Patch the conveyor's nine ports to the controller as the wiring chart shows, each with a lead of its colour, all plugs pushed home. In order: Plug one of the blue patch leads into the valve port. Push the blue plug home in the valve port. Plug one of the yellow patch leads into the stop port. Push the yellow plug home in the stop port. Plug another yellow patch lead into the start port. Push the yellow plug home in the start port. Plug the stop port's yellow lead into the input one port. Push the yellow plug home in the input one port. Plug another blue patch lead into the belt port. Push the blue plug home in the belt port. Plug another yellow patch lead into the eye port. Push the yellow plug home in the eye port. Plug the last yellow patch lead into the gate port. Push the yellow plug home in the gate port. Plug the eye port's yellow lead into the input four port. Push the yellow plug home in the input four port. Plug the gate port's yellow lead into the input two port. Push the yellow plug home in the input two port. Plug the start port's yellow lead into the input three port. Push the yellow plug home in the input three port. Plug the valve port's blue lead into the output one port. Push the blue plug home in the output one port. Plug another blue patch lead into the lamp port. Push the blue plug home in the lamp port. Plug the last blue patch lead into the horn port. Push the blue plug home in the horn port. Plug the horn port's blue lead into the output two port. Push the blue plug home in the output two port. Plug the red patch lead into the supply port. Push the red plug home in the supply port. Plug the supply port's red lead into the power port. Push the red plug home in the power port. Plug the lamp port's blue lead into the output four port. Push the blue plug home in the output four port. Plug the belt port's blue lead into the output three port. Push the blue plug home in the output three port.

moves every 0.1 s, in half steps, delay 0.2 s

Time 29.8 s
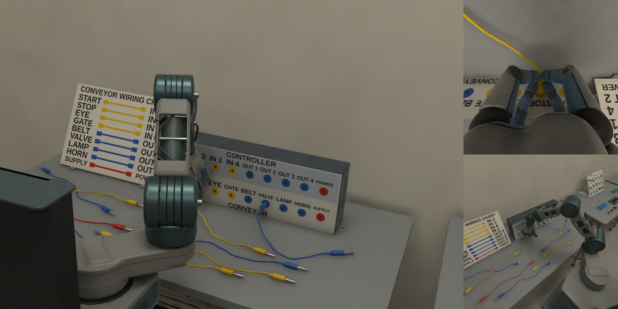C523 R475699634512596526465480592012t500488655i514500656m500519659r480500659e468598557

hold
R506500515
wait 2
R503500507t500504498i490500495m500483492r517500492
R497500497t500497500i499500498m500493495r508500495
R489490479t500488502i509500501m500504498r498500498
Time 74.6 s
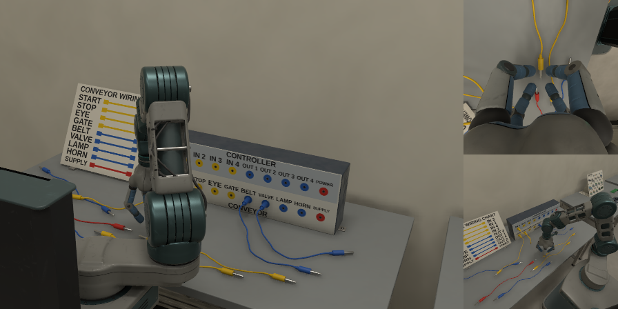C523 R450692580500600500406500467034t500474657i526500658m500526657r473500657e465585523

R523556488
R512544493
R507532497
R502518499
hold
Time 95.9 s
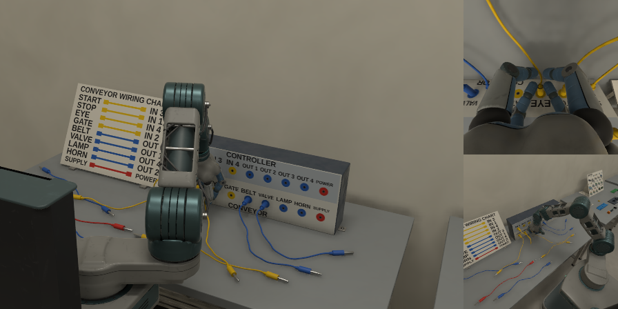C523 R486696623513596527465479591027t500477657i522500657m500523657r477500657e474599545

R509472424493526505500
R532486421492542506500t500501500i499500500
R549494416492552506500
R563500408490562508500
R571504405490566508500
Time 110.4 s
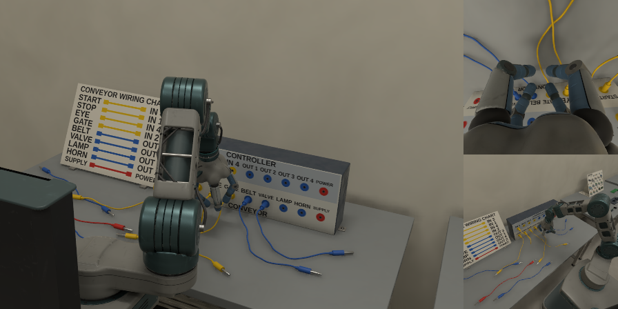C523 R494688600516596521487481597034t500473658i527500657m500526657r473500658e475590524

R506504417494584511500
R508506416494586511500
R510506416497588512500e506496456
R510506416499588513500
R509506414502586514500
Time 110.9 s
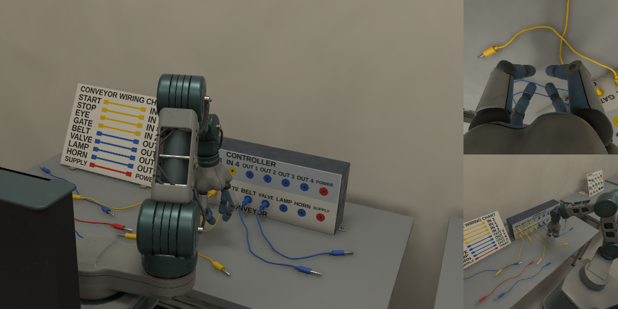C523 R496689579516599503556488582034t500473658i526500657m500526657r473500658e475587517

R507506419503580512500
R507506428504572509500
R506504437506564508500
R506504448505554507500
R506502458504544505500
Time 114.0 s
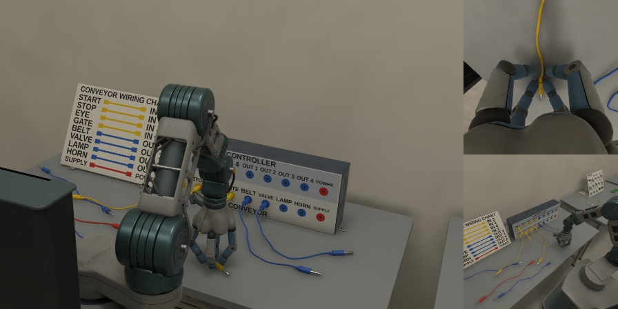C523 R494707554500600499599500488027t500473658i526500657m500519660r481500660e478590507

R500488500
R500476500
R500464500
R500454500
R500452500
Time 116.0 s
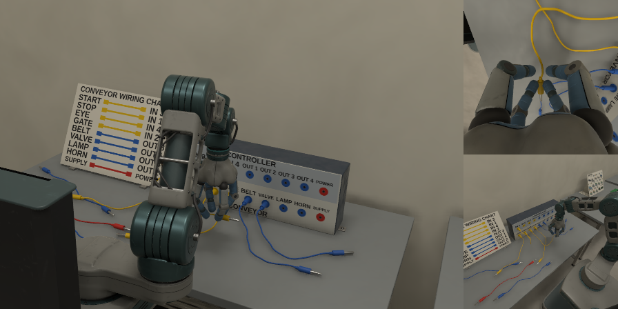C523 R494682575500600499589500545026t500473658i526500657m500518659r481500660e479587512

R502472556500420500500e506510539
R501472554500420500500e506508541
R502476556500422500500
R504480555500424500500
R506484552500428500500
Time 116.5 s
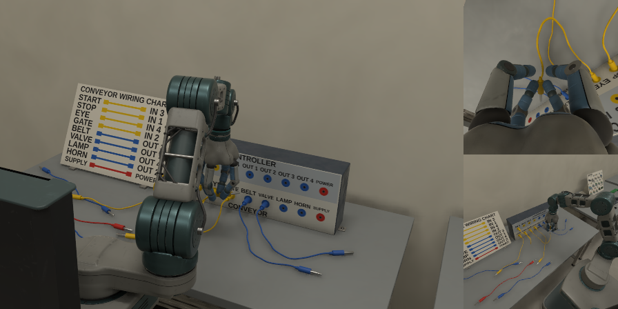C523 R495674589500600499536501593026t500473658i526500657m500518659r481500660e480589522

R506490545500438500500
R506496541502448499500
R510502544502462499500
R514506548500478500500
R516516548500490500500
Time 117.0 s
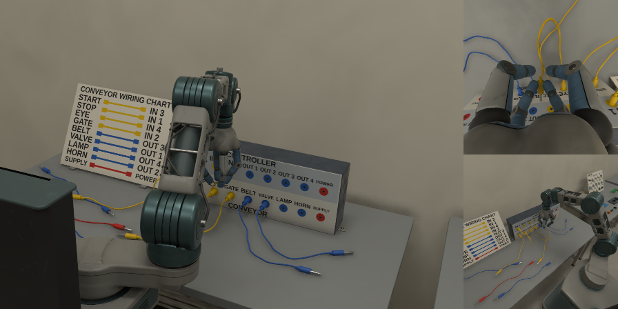C523 R496671602500600499476501597026t500473658i526500657m500518659r481500660e482593533

R515520541
R510512524e506520524
R504504509
hold
hold
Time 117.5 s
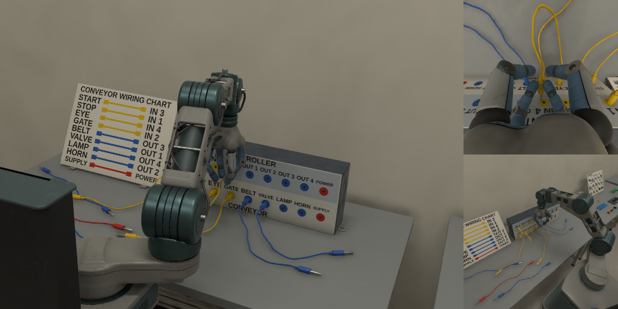C523 R500674613499600499466501594026t500473658i526500657m500518659r481500660e484598544

hold
R493504505502502499500
R487508510
R490508513499502498500
R498502512
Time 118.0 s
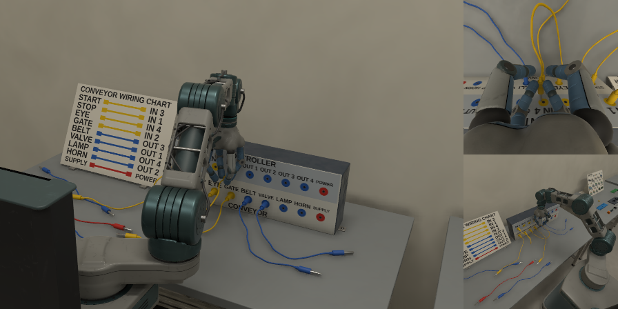C523 R499675614500600500467500594026t500473658i526500657m500518659r481500660e484599544

R505500511
R506500510
R504500509
R501500508
R503500507
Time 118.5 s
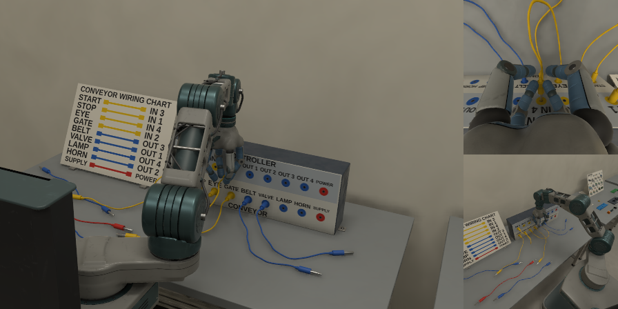C523 R499675617501600500467501594026t500473658i526500657m500518659r481500660e483600547

R506500510
R508500514
R506498515
R505498513
hold
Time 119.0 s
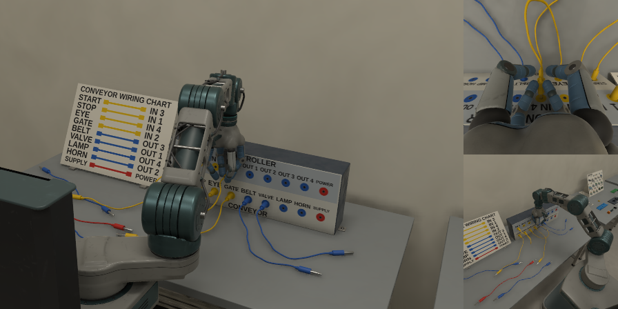C523 R500675619500600499467501594026t500473658i526500657m500518659r481500659e484601550

hold
hold
R501500502m500498499r502500499
R500502500504500500500m500499500r501500500
R498508496517500493500t500499500i501500500m500501500r499500500
R496512491529498486500t500496500i504500500m500503500r497500500
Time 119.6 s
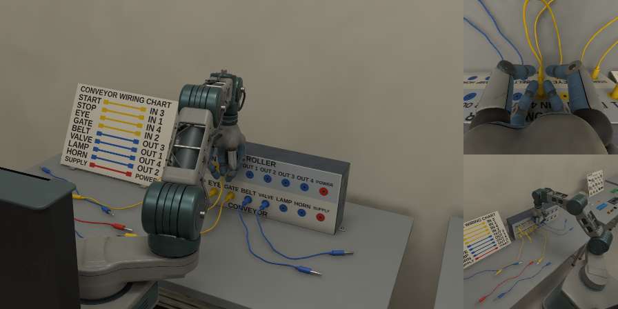C523 R501675620500600500467500594027t500473658i526500657m500519660r480500660e484602550

R497514493536498483500t500495500i505500500m500504499r496500499
R498512496534498483500t500499500i501500500
R500504500522500491500t500502500i499500500m500502499r498500499
R500500500509500496500i498500500m500501500r499500500
hold
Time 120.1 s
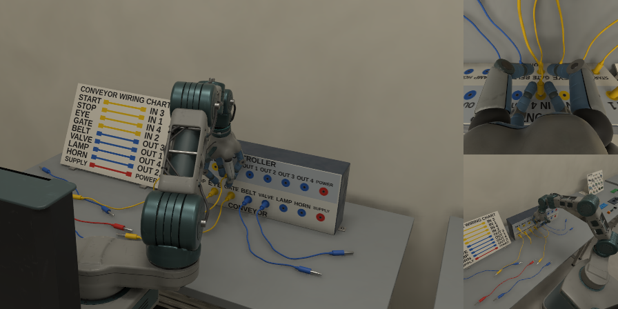C523 R500678619513596526465480591034t500471658i529500657m500523659r476500659e480596535

Rm500502500r498500500
R499498498t500506500i494500500m500492499r509500499
Rt500512500i488500500
R499500498499500503500t500512500i488500500m500492499
Rt500501498i497500498m500492496r508500496
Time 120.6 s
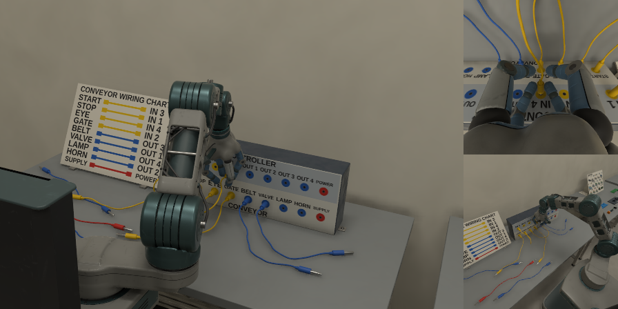C523 R501678619513595527465479591025t500478658i523500658m500521659r479500659e479595534

Rt500510494i483500491m500474488r526500488
R498500501t500517490i474500484m500464480r537500479
R498500501t500521488i468500478m500457472r543500471
R502500504t500516491i473500482m500459473r542500472
R503500507t500514492i475500483m500461474r541500473
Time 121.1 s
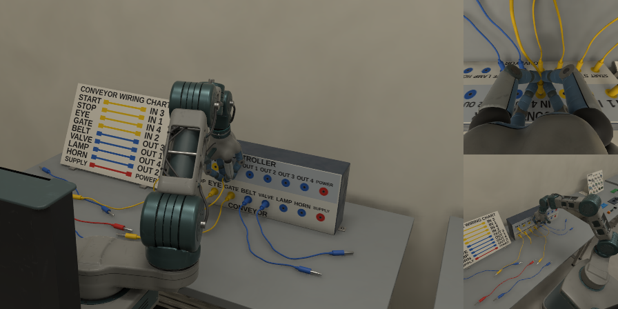C523 R500678620512596526465479591011t500489653i512500654m500519659r480500660e480595534

R505498513i476500484m500462475r539500474
R507500517t500513493i478500485m500463476r538500476
R507500517t500512493i479500486m500464477r537500477
R508500518t500511494i479500487m500465478r536500478
Ri480500487m500466479
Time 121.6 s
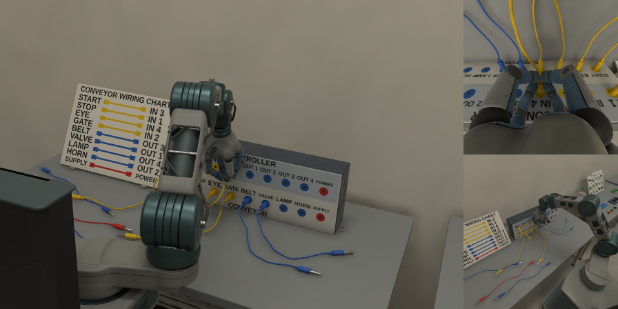C523 R501677621512596526465480592011t500489654i512500654m500518659r481500660e480596536

Ri480500488r535500479
Rt500510494i481500488m500467480
hold
R504500509t500510495i482500489m500467481r534500480
R505500511
R505500513m500468481
R506500515t500509495r533500481e503512507
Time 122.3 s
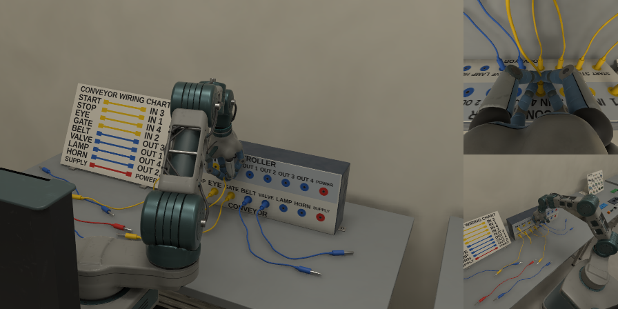C523 R501677622512596526465480592011t500489654i512500654m500518659r481500660e480597537

R506500515i483500490m500469482r532500482
Rt500508495i484500490m500470482
Rt500508496i484500491m500470483r531500483
Ri485500491
hold
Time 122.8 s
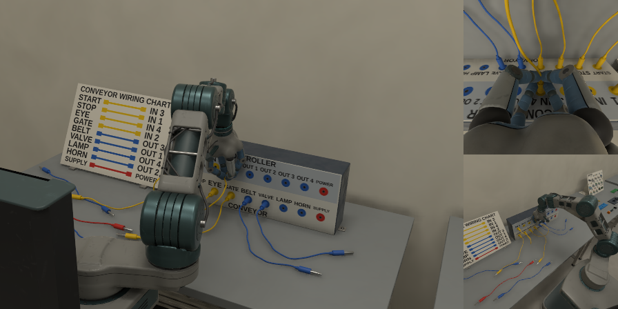C523 R502677623512596525465480592011t500488654i512500654m500518660r481500660e481598538

Rm500471484r530500483
R502500506t500502498i491500495m500479488r522500488
R497498497t500493501i504500500m500495494r506500494
R488490477t500486503i513500502m500506497r495500497
R479478455t500486504i514500503m500507498r494500498
R470460434t500492502i513500503m500508499r495500498
R468454429500498500500i505500501m500504500r497500499
R467460436496486502500i501500500r499500500
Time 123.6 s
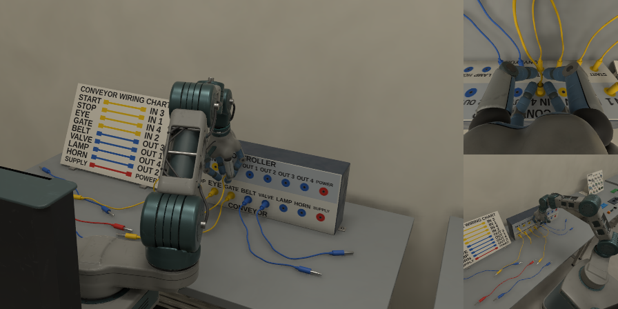C523 R499675618512596526465479591028t500476657i522500656m500523657r476500658e479595532

R466472449494474502500i499500500
R457496464492460501500i499500500
R442518475490448502500
R428530474488438503500
R419534471487430501500e489504500
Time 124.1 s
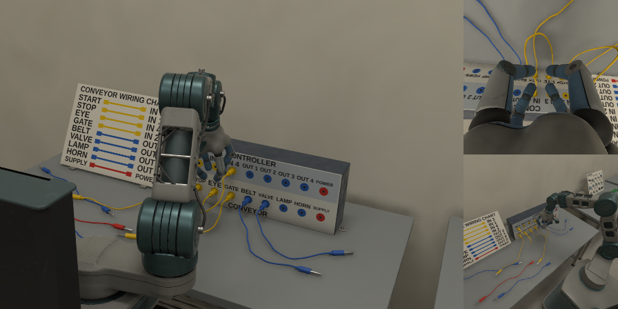C523 R490667603507596526450481584035t500474657i527500657m500527657r473500657e476587517

R411538470487424499500e484510509
R406540468486422497500
R404542469488420497500
R404540469489420494500
R408538467491422493500
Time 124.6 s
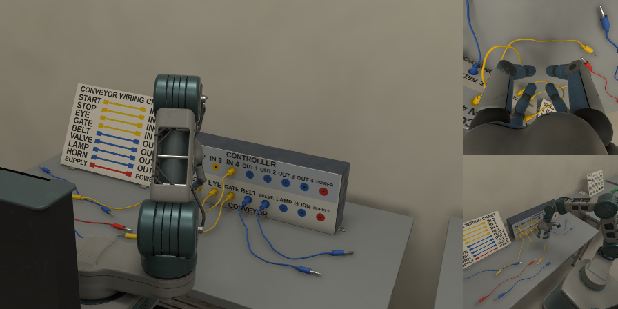C523 R468677595495599515408489538035t500474657i527500657m500527657r473500657e472588518

R411538470492426490500
R421534472492434492500
R429530476494442492500e464510513
R441524479497452493500
R454518483498462494500
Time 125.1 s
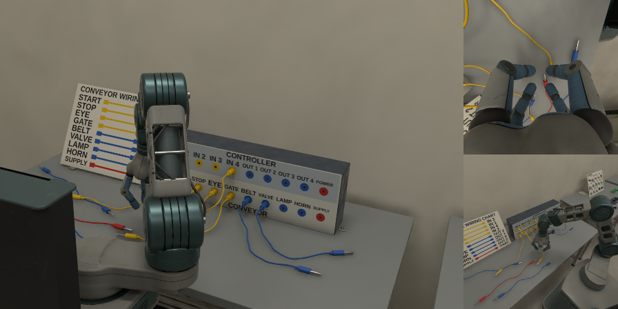C523 R444687587496600502404497471035t500474657i527500657m500527657r473500657e464588524

R475512491499478498500
R492504497500492500500
hold
hold
R521528498500500500500
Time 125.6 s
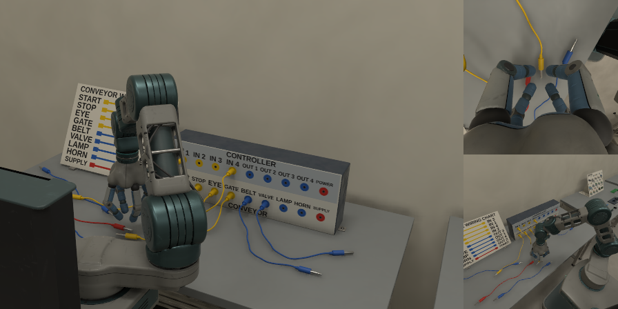C523 R434691583500600500416500445035t500474657i527500657m500527657r473500657e458590526

R538554493500498500500
R540562492500498500500
R526556494502498499500
R514546496
R506534498
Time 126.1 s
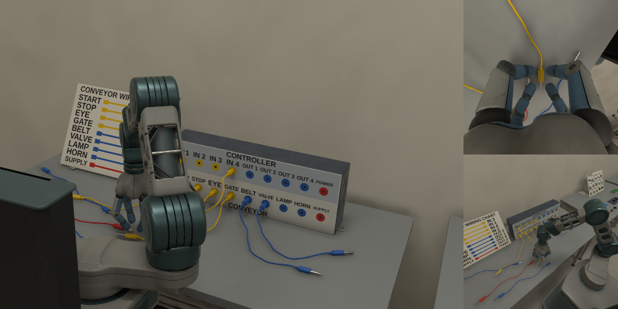C523 R440700582500600499417499444035t500474657i527500657m500527657r473500657e459592528

R502518499
hold
R500500500
hold
Rm500493501r507500501
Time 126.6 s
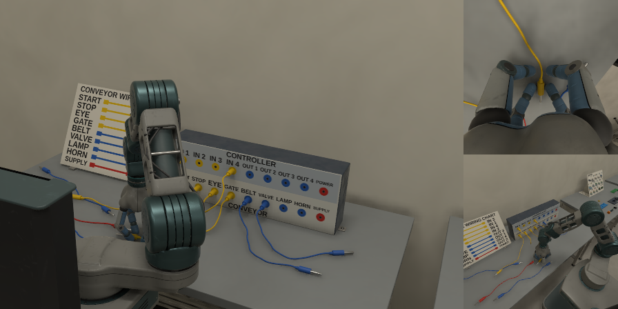C523 R442708582500600500417500444035t500474657i527500657m500527657r473500657e459594531

hold
Rm500493501r507500501
Rm500493500r507500499
Rm500493500r510500498
Rm500492499r511500497
Rm500490497r512500496
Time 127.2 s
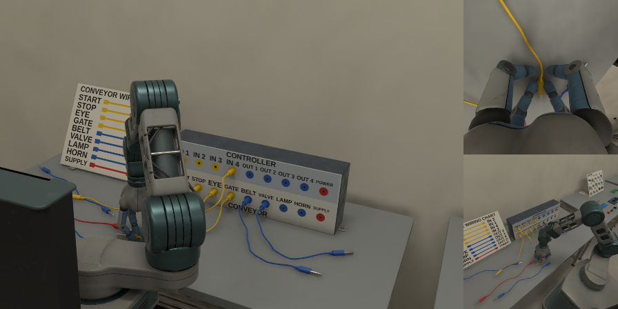C523 R442707582500600500417500444028t500474657i527500657m500521659r480500659e459594531

Rm500486494r515500493
Rm500485493
hold
R502502499
hold
hold
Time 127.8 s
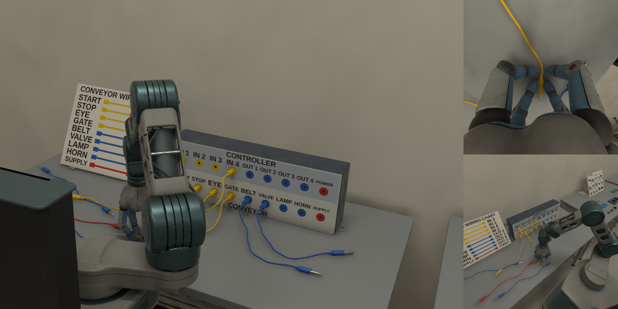C523 R441707582500600500417500444027t500474657i527500657m500519660r481500659e459594531

R502496499
R502488499
R500476500
R500464500
R500454500e505488476
R500452500
R500468500
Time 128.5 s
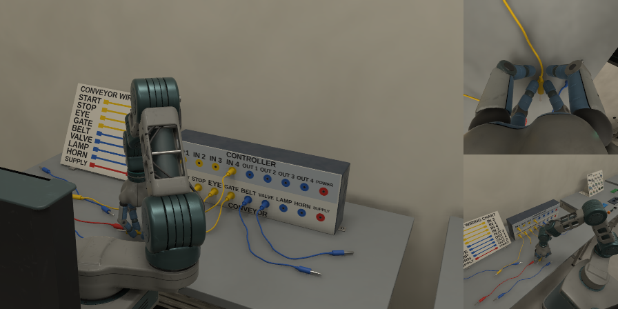C523 R442703582500600500417500444027t500474657i527500657m500519660r481500659e460592528

hold
hold
hold
R515472524
R530446546500502500500
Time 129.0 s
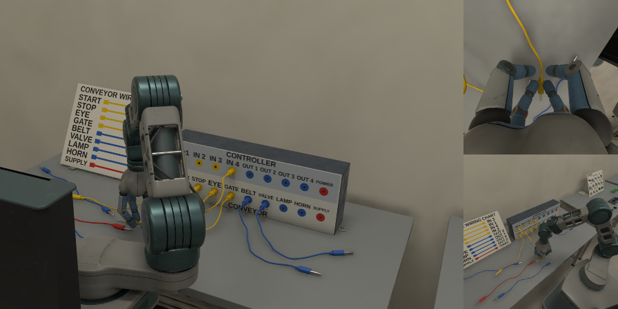C523 R442696582500600500417500444027t500474657i527500657m500519660r481500659e460590525

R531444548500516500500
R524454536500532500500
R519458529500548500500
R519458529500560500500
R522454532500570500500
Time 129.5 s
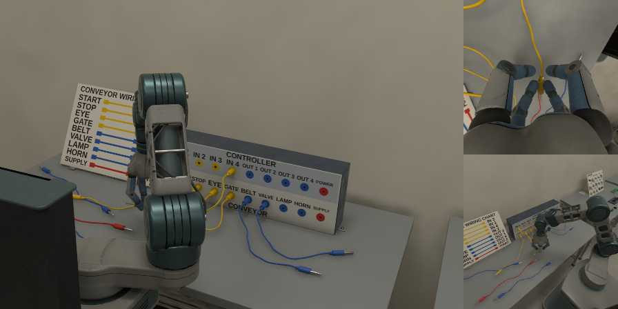C523 R447685590500600500411500454027t500474657i527500657m500519660r481500659e464589527

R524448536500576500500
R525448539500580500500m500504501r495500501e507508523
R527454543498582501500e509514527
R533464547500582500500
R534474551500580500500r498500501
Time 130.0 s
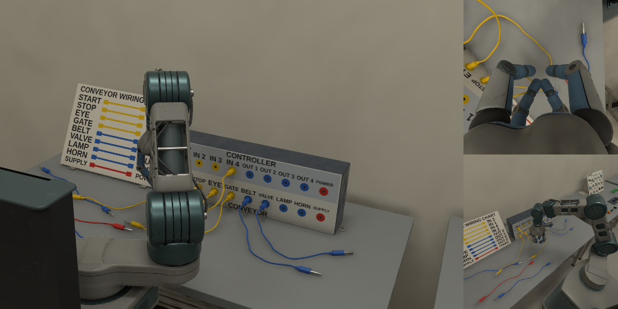C523 R453672599500600500401500516019t500474657i527500657m500512656r489500656e466589530

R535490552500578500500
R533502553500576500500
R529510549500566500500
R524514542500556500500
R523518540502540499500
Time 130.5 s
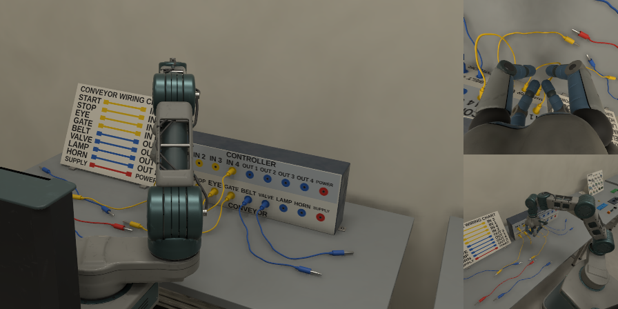C523 R462667612500600500438500578023t500474657i527500657m500515657r484500657e469593541

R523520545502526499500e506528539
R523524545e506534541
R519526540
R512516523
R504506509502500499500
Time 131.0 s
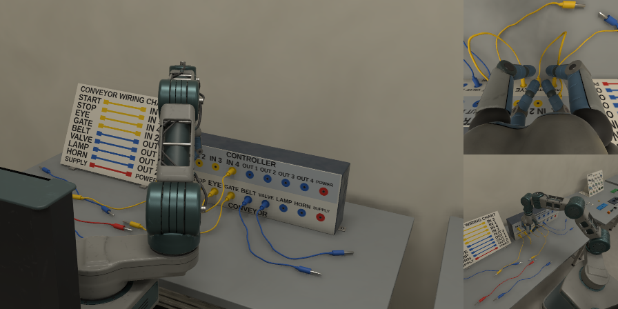C523 R468672624500600499466500594023t500474657i527500657m500515657r484500657e471600553

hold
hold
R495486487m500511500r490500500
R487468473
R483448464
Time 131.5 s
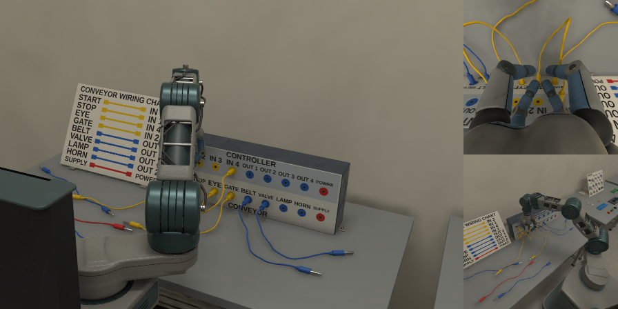C523 R470674627500600500466500594023t500474657i527500657m500515657r484500657e471602555

R480438458r496500500
R471452436
R460470415
R458484409
R461490417
